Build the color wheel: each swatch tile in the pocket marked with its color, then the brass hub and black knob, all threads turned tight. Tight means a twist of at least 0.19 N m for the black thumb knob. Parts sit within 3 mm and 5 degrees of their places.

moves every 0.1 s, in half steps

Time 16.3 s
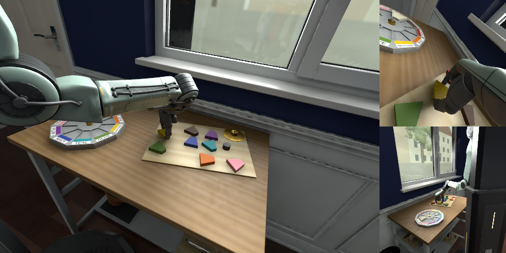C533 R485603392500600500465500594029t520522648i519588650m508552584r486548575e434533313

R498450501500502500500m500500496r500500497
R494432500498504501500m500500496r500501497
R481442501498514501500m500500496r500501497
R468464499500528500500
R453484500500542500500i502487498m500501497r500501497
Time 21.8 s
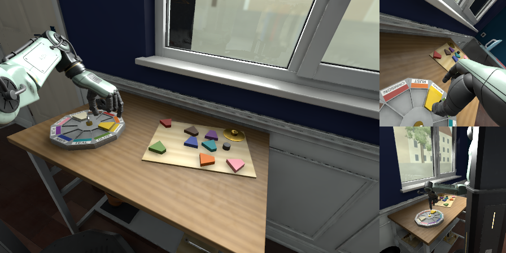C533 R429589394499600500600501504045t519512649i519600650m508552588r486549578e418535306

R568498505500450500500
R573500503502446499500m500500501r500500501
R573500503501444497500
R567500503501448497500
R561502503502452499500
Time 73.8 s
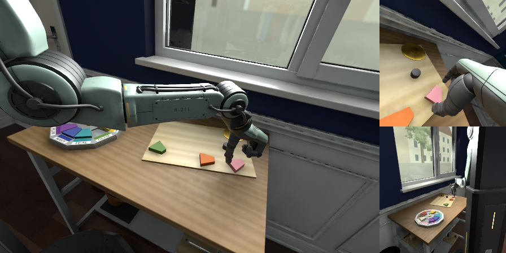C533 R553598355500600500592500540045t519512649i519599650m508553589r486549580e447531311

hold
R498514501t500502500i500499500
R498526501t500505500i500496500
R498528501
R500522500t500505500i500496500
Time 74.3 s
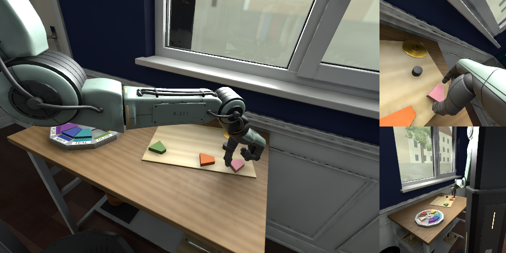C533 R553602355500600500592500540040t519515649i519596650m508553589r486549580e447531311

R500512500t500504500i500495500
R500504500t500504500i500494500
Rt500504500i500494500
Rt500504500i500493500
Rt501504500i501493500
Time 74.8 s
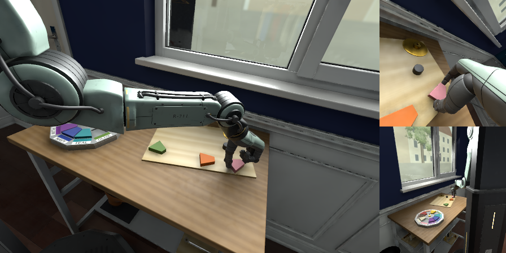C533 R553604355500600500592500540032t519520649i519589651m508553589r486549580e447530311

Rt501502500i501496499
Rt501508499i501492498m500500497r500500497
Rt501513498i502488497m500500496
Ri501488498r500500496
Rt500514498i501487498m500500496r500500497
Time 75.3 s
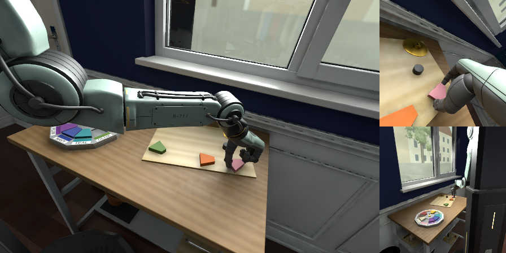C533 R553604355500600500592500540030t520521649i520587650m508553585r486549576e447531311

R500498500m500500496r500500497
R500488500m500500496r500500497
R500474500m500500496r500501497
R496450501
R491432503500502500500t501514498m500500497r500501497
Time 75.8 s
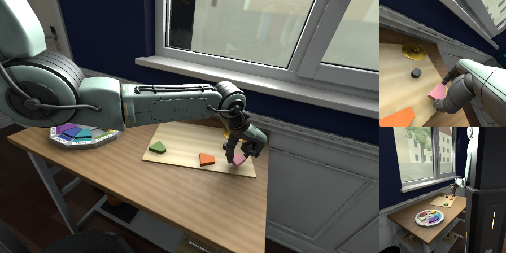C533 R553598355500600500592500540030t519521649i519587650m508553580r486550572e446531311

R473442508500504500500m500500497r500501497
R451464512501504502500
R428484518501506502500m500501498r500501498
R411496524498508501500
R402502528498508501500
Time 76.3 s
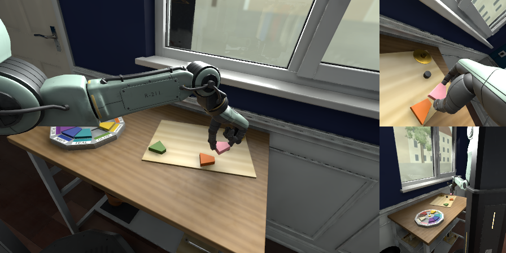C533 R537589359500600500594500535030t519521649i519587650m508554576r486551568e432534308

R401500526501508502500
R401500526501508502500
R401502526501508502500
R399502527501508502500
R399502527501508502500
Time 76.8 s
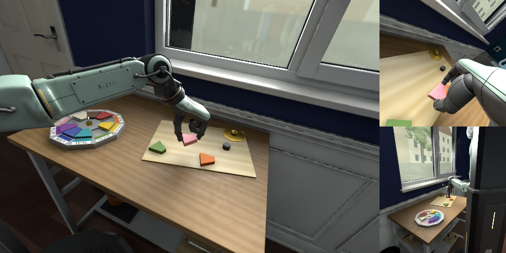C533 R507589367500600500597500526030t519521649i519587650m508554576r486551568e416535298

R402500528501508502500
R402500528501508504500
R403502527501508504500
R403502527501508504500
R403502527500508504500
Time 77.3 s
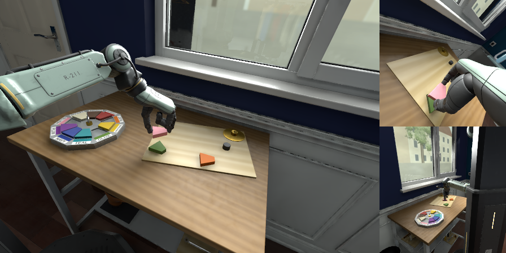C533 R480588374500600501598500518030t519521649i519587650m508554576r486551568e412533288

R405502527500506504500
R405502527501506504500
R403502527501508504500
R404502529501508504500
R404502529501506504500
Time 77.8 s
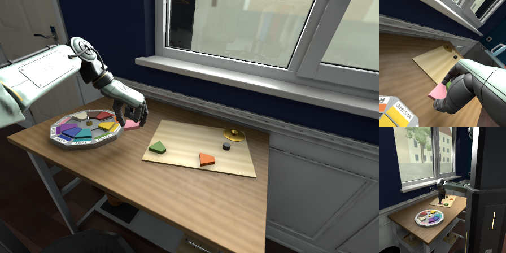C533 R456588380499600502599501511030t519521649i519587650m508554576r486551568e418533286

R402502528501508504500
R398502529502508506500
R398502529500508506500
R398500529500508506500
R397500532502508506500
